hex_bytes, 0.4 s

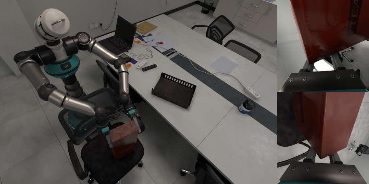R -113 912 308, 25 85 -46, 39 -52 -76, 30. L 58 900 393, 42 51 -75, -24 86 45, 40. Camera 1811, 5 79 62, 100 -7 0

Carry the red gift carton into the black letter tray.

7AC6CD7297D4718968A158518327BA80A97D8CC7ED
